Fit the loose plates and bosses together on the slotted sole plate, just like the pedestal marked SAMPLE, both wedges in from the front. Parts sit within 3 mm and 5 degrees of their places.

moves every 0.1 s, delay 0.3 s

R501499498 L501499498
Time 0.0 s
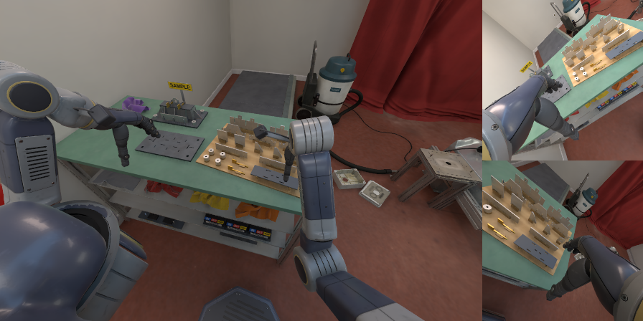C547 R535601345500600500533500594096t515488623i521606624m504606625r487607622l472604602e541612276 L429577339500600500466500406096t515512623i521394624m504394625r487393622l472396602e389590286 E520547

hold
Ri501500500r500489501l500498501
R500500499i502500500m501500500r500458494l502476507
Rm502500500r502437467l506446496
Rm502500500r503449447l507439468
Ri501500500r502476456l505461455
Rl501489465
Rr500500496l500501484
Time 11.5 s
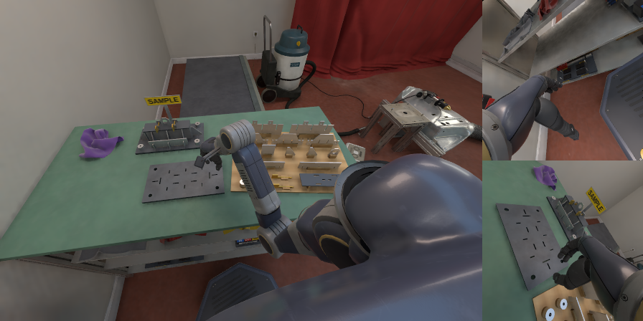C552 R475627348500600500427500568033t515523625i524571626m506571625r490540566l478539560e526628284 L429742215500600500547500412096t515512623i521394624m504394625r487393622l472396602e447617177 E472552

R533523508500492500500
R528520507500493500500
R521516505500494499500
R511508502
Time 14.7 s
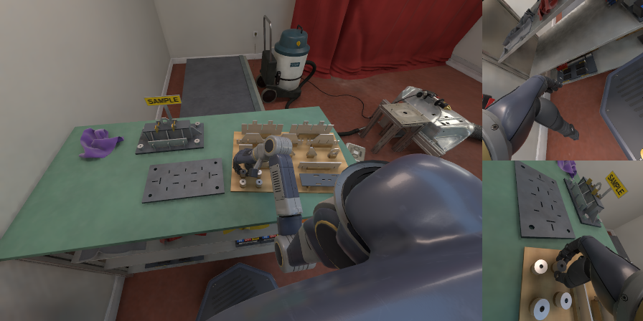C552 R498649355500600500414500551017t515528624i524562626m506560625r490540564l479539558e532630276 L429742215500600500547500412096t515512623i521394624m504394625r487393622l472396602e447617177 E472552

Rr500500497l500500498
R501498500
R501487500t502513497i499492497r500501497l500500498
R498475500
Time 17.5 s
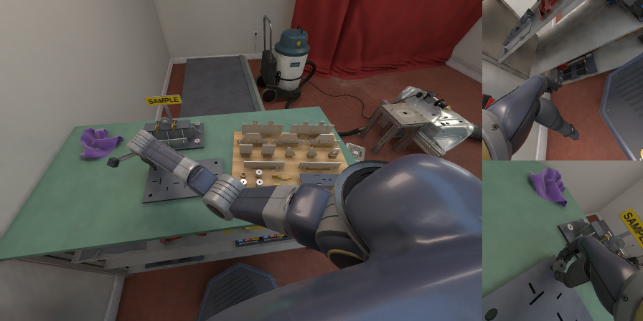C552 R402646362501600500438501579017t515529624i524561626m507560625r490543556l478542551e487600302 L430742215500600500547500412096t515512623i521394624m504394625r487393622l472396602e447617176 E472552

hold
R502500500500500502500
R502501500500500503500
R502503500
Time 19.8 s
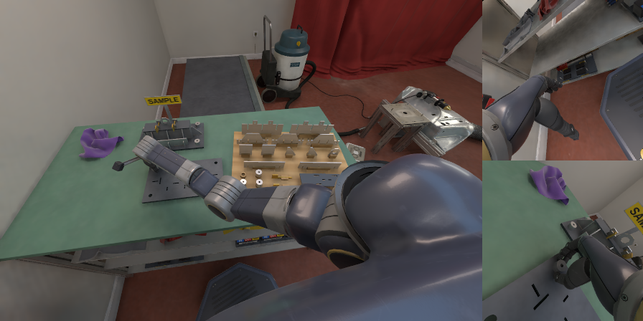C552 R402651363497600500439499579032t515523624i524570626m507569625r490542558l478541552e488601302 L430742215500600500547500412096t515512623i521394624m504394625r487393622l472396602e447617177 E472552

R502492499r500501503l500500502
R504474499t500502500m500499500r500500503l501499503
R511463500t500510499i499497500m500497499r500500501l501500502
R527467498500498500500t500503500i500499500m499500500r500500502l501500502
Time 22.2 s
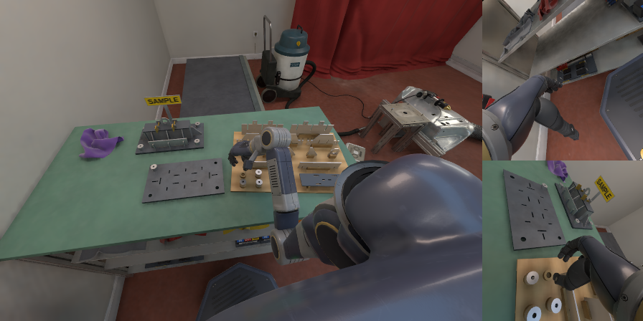C552 R500639356499600500416499555033t515523624i523571625m506571625r490540566l479539560e531629280 L429742215500600500547500412096t515512623i521394624m504394625r487393622l472396602e446617177 E472552

R518511498500499499500
R507505499
R502501500
R500500500500500500500
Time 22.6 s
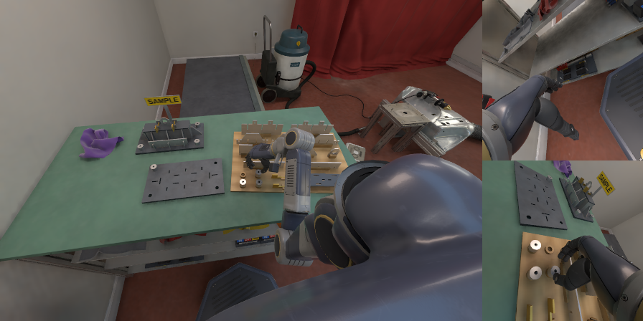C552 R514643355500600500414500551033t515523624i523571625m506571625r490540566l479539560e532630279 L429742215500600500547500412096t515512623i521394624m504394625r487393622l472396602e446617177 E472552

hold
R500502499
R501508499
R501513499
R501513499
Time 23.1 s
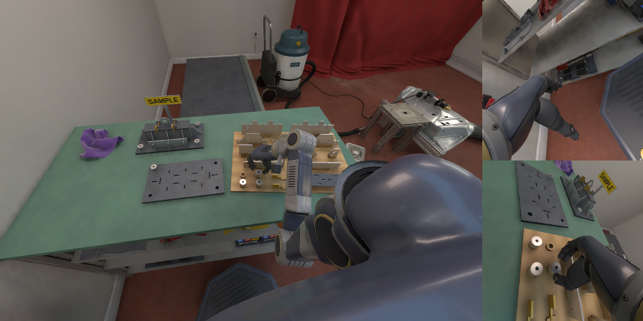C552 R514644355500600500414500551033t515523624i523571625m506571625r490540566l479539560e532630278 L429742215500600500547500412096t515512623i521394624m504394625r487393622l472396602e446617177 E472552

R500509500
hold
R500501499
hold
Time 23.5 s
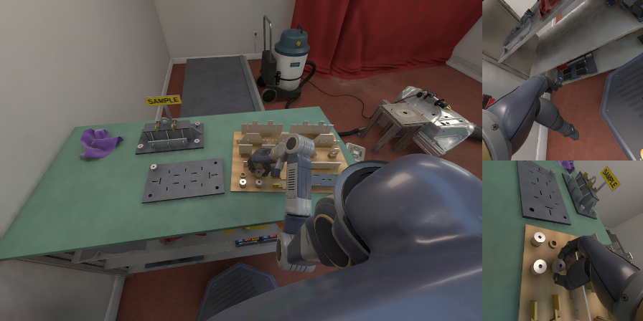C552 R514649355500600500414500551033t515523624i523571625m506571625r490540566l479539560e533630276 L429742215500600500547500412096t515512623i521394624m504394625r487393622l472396602e446617177 E472552

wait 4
R500499500
hold
hold
R500500499t500503500i500498500m500498500
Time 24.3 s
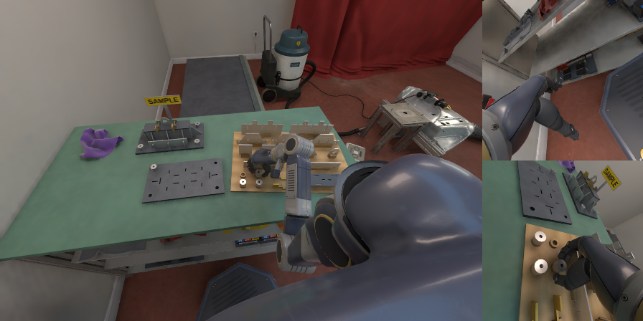C552 R514649355500600500414500551033t515523624i523571625m506571625r490540566l479539560e533630276 L429742215500600500547500412096t515512623i521394624m504394625r487393622l472396602e446617177 E472552

Rt500504500i500496500m500496500
hold
Rt500504500i500496500m500496500
Ri500496500m500496500
Rt500500501i500496500m500496500
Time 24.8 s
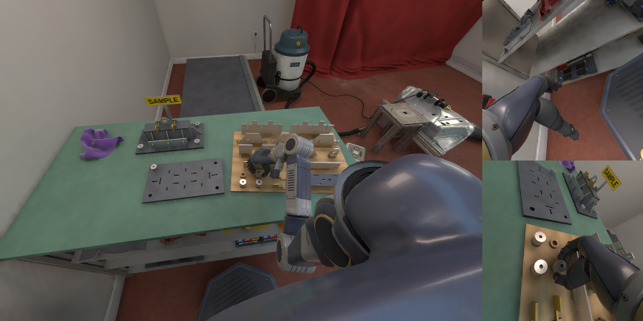C552 R514649355500600500414500551028t515525624i523568625m506568625r490540566l479539560e533630276 L429742215500600500547500412096t515512623i521394624m504394625r487393622l472396602e446617177 E472552

Rt500498500i500496500m500496500
Ri500498500m500496500
Ri500501500m500496500
Rm500496500
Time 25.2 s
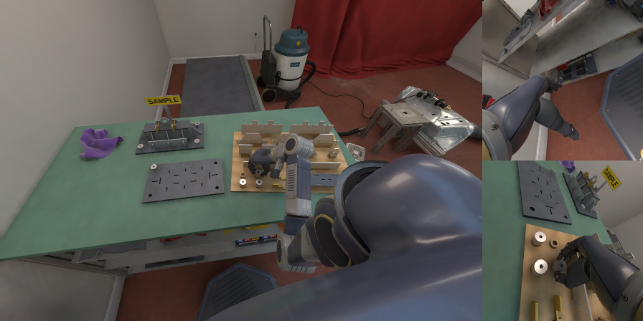C552 R514649355500600500414500551022t515527625i524564625m506563625r490540566l479539560e533630276 L429742215500600500547500412096t515512623i521394624m504394625r487393622l472396602e446617177 E472552

Rt500501500i500499500m500501500
Rt500506499i500496499m500498499r500500499l500500499
Rt501509498i500495499m500497498r500500497l500500497
Rl501500497
Rt501508498i499496499m499496498r500500497
Rt501510498i499495498r500500497l501501498
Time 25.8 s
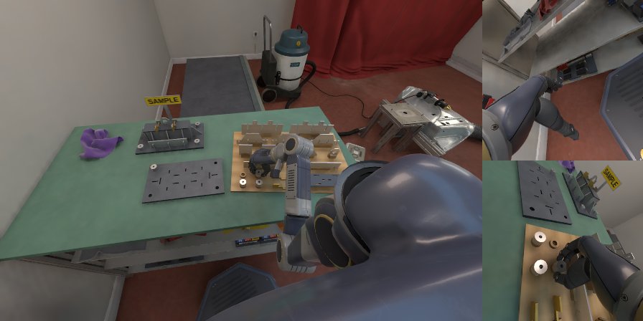C552 R514649355500600500414500551020t515527624i524562625m507561625r490540566l479539559e533630276 L429742215500600500547500412096t515512623i521394624m504394625r487393622l472396602e446617177 E472552

Rm500495498l500500498
Rt501511497i499494498r500500497l500500498
Rt501511497i499493498r500500497l500500498
Rt501512497m499495498l500501498
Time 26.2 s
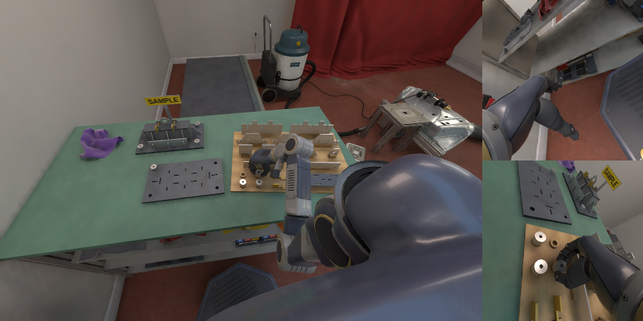C552 R514649355500600500414500551018t515528624i524562625m506560624r491540562l479540556e533630276 L429742215500600500547500412096t515512623i521394624m504394625r487393622l472396602e446617177 E472552

R500498499r499501497l500501498
R500489500t501512497m499494498l500501498
R499477501t501513497
R491470503i498492498r500501499l500501499
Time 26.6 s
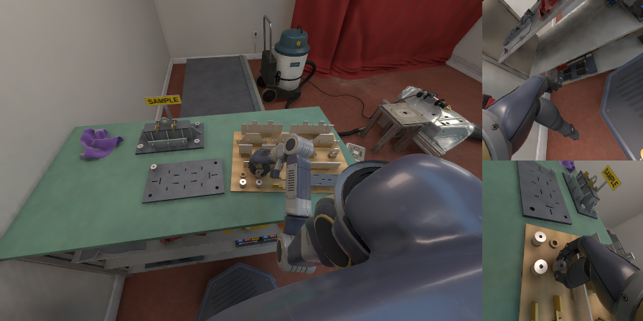C552 R514649355500600500414500551017t515528624i524562625m506560624r491540559l479540553e533630276 L429742215500600500547500412096t515512623i521394624m504394625r487393622l472396602e446617177 E472552

R481470506500499500500t501515496m500494498
R470482511500497500500i498491497m500493497r500502499
R461496514500496500500
R457503515500496500500
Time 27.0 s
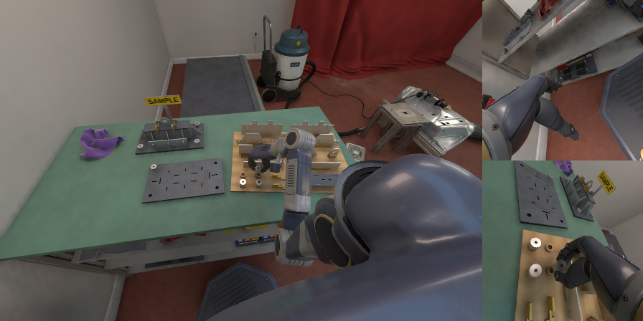C552 R511639356500600500414500551017t515528624i524562625m506559625r490541557l478541551e531629283 L429742215500600500547500412096t515512623i521394624m504394625r487393622l472396602e446617177 E472552

R457506515500496500500
R457507515501496501500
R457507514501496501500
R459508514500496501500
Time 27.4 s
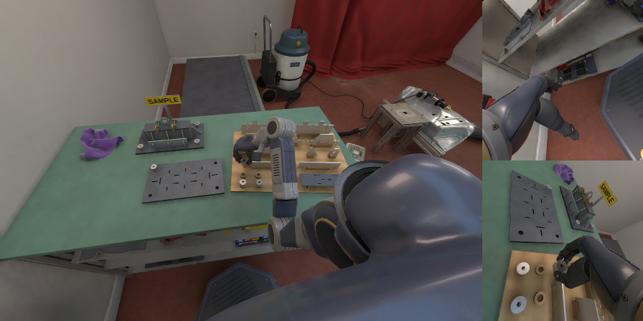C552 R496637361501600500412501547017t515528624i523561625m506559625r490543556l478542551e528627289 L429742215500600500547500412096t515512623i521394624m504394625r487393622l472396602e447617177 E472552

R462509513501496500500
R471511510501497500500
R481513506
R491509503
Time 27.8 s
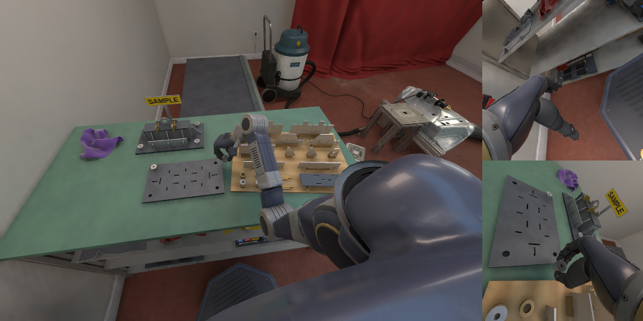C552 R477641368500600499409500541017t515528624i523561625m506559625r490543556l478542551e522624296 L429742215500600500547500412096t515512623i521394624m504394625r487393622l472396602e447617177 E472552

hold
R501500499
hold
hold
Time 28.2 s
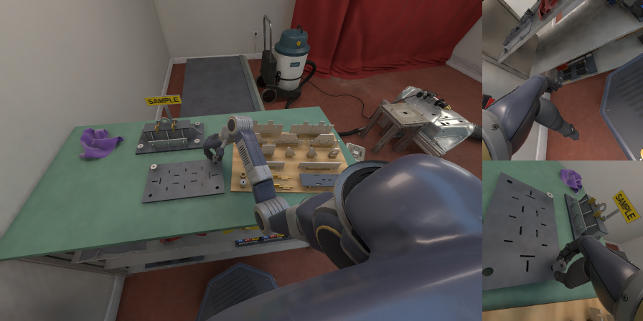C552 R467646371501600500408501538017t515528624i523561625m506559625r490543556l478542551e519622298 L430742215500600500547500412096t515512623i521394624m504394625r487393622l472396602e447617176 E472552

R500500499
R499501499501500501500
R499503499
R501504499
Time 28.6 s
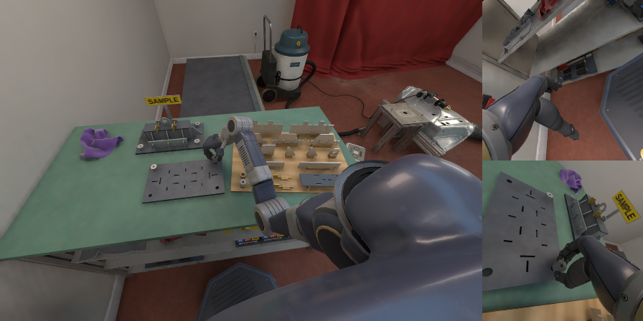C552 R467646371500600500408500538017t515528624i523561625m506559625r490543556l478542551e519622298 L430742215500600500547500412096t515512623i521394624m504394625r487393622l472396602e447617177 E472552

R501505499
R501505499
R501504499
R501505499t501516496m500494498
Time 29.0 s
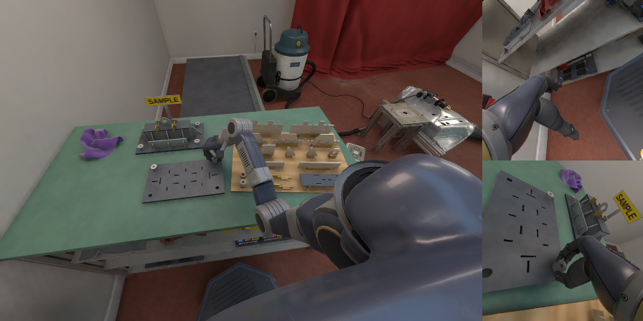C552 R467649371500600501408499538017t515528624i523561625m506559625r490543556l478542551e520623297 L430742215500600500547500412096t515512623i521394624m504394625r487393622l472396602e447617177 E472552

R500505499
R500504499
hold
hold
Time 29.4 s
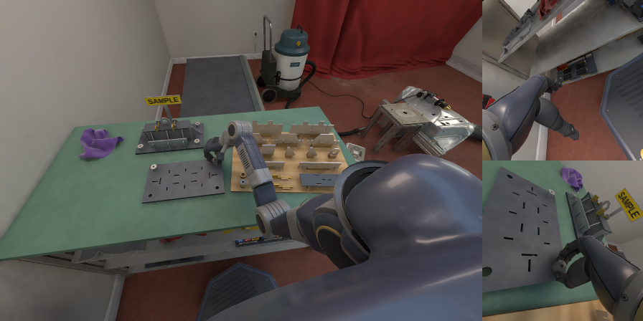C552 R467651371499600501408499538017t514528624i523561625m506559625r490543556l478542551e520623297 L429742215500600500547500412096t515512623i521394624m504394625r487393622l472396602e447617177 E472552

Rt501510498i499495499m500496499
Rt500502500i500499500m500499500
Rt500499500i500501500m500501500
R501502499t500498500i500503500m500503500
Rt500497500i500504500m500504500
R501501499t501494500i500506500m500509500r500499501l500499501
Rt501493500i500506500m500509500r500497503l500500503
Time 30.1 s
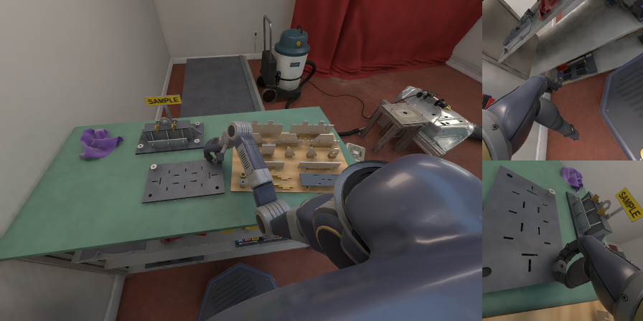C552 R467651371499600501408499538020t514526624i523563625m506560625r490543556l478542551e520623296 L429742215500600500547500412096t515512623i521394624m504394625r487393622l472396602e447617177 E472552

Rt502493500r500498506l500499504
Ri500503500l501497504
Rr500500503l501498504
R502494499r500500502l501499504
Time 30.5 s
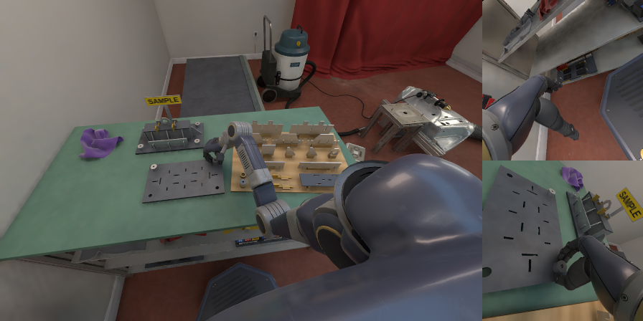C552 R467651371499600501408499538031t514522624i523569625m506569625r490541558l478541553e520623297 L430742215500600500547500412096t515512623i521394624m504394625r487393622l472396602e447617177 E472552

R503477498r500500502e494497504
R506464495500502500500t500502500r500500502
R513468487500507500500t500504500r500500502l500500501
R520479481500511500500r500500502
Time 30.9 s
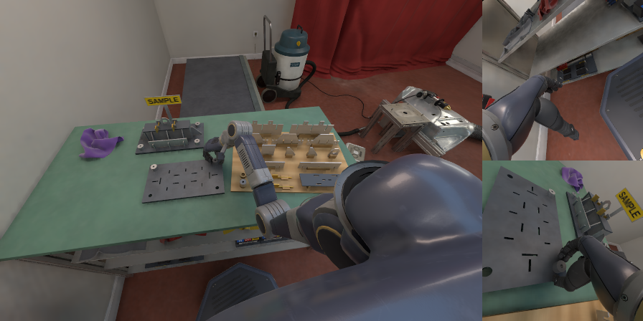C552 R467647371500600501408499538037t515519624i523571625m506571625r490540563l479539559e519623297 L429742215500600500547500412096t515512623i521394624m504394625r487393622l472396602e447617176 E472552

R523490477500514500500
R525498477499516500500
R526502477499517500500
R525502476499517500500
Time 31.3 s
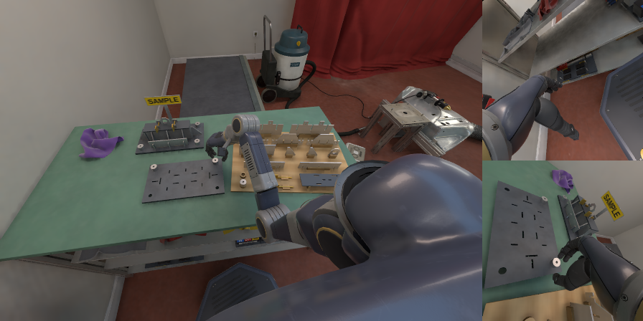C552 R475637364499600502415499552033t515522624i523571625m506571625r490540566l479539559e522626291 L430742215500600500547500412096t515512623i521394624m504394625r487393622l472396602e447617177 E472552

R525502476500516499500
R525503477500516499500
R525504476499516500500
R523507478499515500500
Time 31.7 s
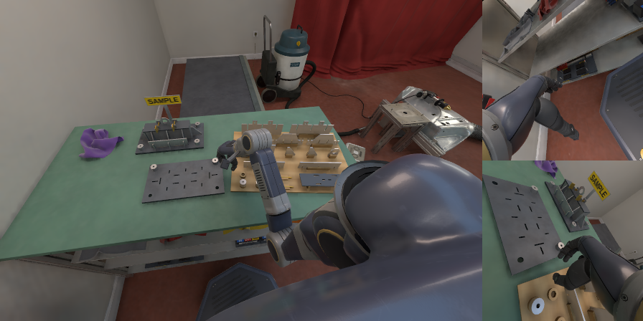C552 R486638353500600501431499573033t516523624i523571625m506571625r490540566l479539559e530630277 L429742215500600500547500412096t515512623i521394624m504394625r487393622l472396602e447617177 E472552

R519511482500511500500
R513512488500507500500
R506507494
hold
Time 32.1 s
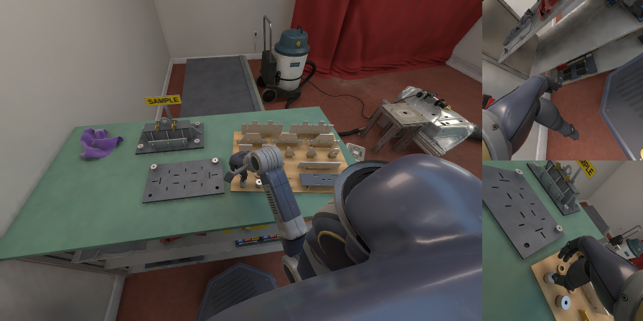C552 R496641344500600501449499586033t516523624i523571625m506571625r490540566l479539559e540630263 L429742215500600500547500412096t515512623i521394624m504394625r487393622l472396602e446617177 E472552

R500500500
hold
hold
R501506500
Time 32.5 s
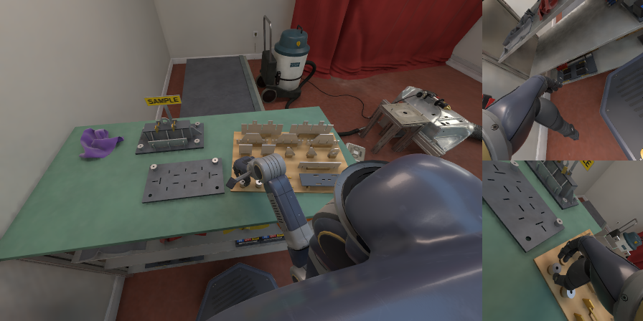C552 R497643343500600501451499587033t516523624i523571625m506571625r490540566l479539559e542630261 L429742215500600500547500412096t515512623i521394624m504394625r487393622l472396602e447617177 E472552

R502512500
R502514499
R501512500
R500507500
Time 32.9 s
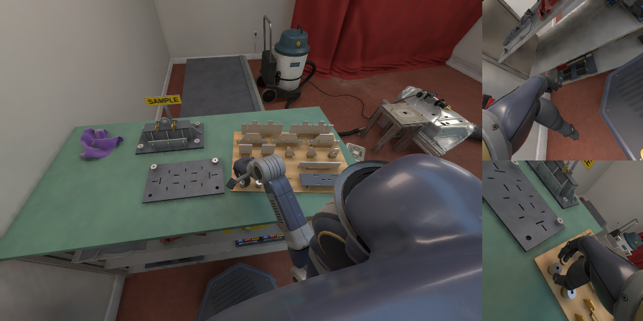C552 R498645343500600500451500587033t516523624i523571625m506571625r490540566l479539559e542630260 L429742215500600500547500412096t515512623i521394624m504394625r487393622l472396602e447617177 E472552

hold
hold
hold
R501499500499500500500t499504500i500496500m500495500
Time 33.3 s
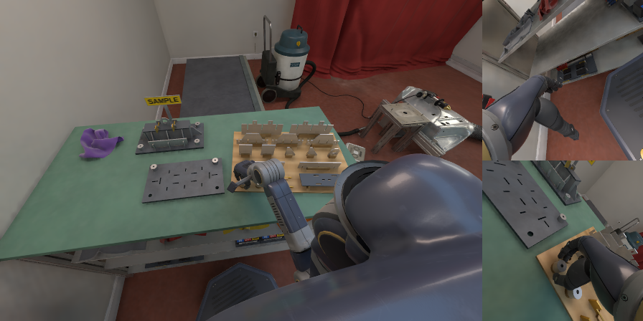C552 R498649343500600500451500587033t516523624i523571625m506571625r490540566l479539559e544629258 L429742215500600500547500412096t515512623i521394624m504394625r487393622l472396602e447617177 E472552

hold
R501500500500500500500t500504500i500496500m500495500
Rt500504500i500496500m500495500
Rt500504500i500496500m500495500
Rt500499500i500496500m500495500
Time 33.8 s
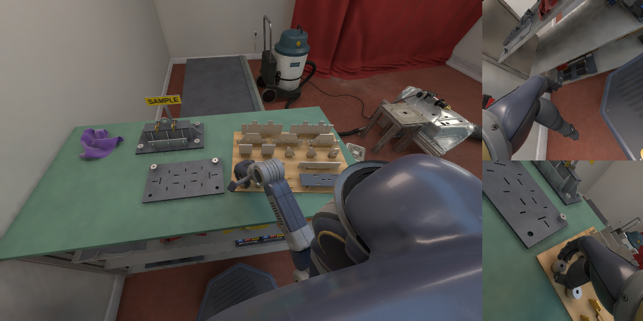C552 R498649343500600500451500587026t515526624i523567625m506566625r490540566l479539559e544629258 L429742215500600500547500412096t515512623i521394624m504394625r487393622l472396602e447617177 E472552

Ri500496500m501500500
Rt501506499i500498500m500498499
Rt501515497i500497499m500496498r500500497l500500498
Rt501516496i499495498m499493497l501500497
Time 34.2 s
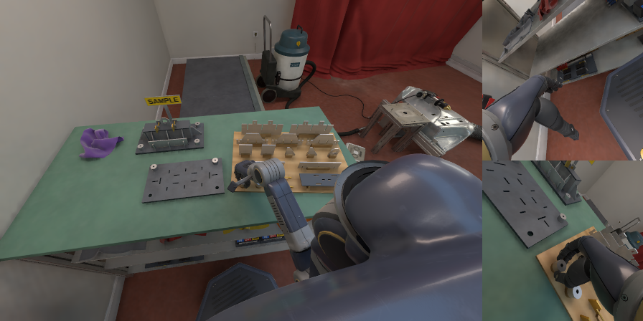C552 R498649343500600500451500587021t515526624i523563625m506562626r490540566l479539559e544629258 L429742215500600500547500412096t515512623i521394624m504394625r487393622l472396602e447617177 E472552

Rt501511497m500494497r500500497
Rt501511497i499493498m500493497r500500497l501501497
Ri499492498r500500497
Rt501512497m500493498l500500498
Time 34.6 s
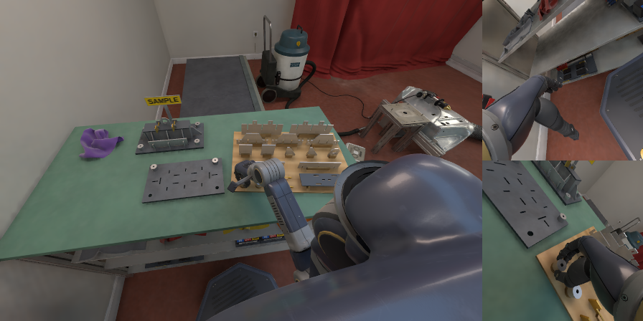C552 R498649343500600500451500587018t515530624i524563625m506562625r490540563l479539557e544629258 L429742215500600500547500412096t515512623i521394624m504394625r487393622l472396602e446617177 E472552

Rr500500497l500500498
Rt501513497l500500498
R500492499t501514496r500501497l500501498
R499480499501500500500l500501498
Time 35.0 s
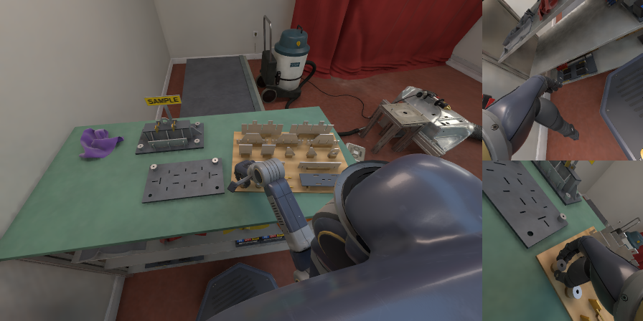C552 R498649343500600500451500587018t515529624i524563625m506561625r490540560l479540554e544629258 L429742215500600500547500412096t515512623i521394624m504394625r487393622l472396602e447617177 E472552

R491472498
R478469497500499500500t501515496m500492497r499501499l500501499
R466477496500498500500t501517495i498491497
R456492494500498500500r500502499
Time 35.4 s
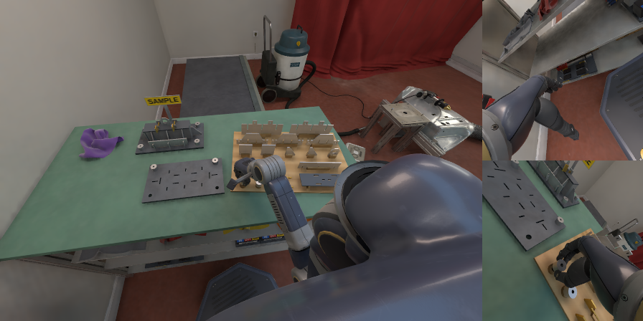C552 R496642342500600501451499587017t515529624i524563625m506561625r490541557l478541552e541630262 L429742215500600500547500412096t515512623i521394624m504394625r487393622l472396602e446617177 E472552

R451503493500498500500
R450505493500498500500
R451506492500497500500
R451506493500497500500
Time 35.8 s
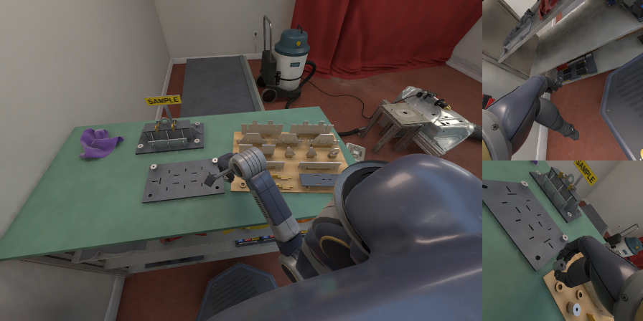C552 R478637340500600501448499586017t515530624i524563625m506561625r490543556l478541551e535630271 L429742215500600500547500412096t515512623i521394624m504394625r487393622l472396602e447617177 E472552

R451506493500498501500
R451505493500498501500
R451506493500497501500
R451506493500497501500
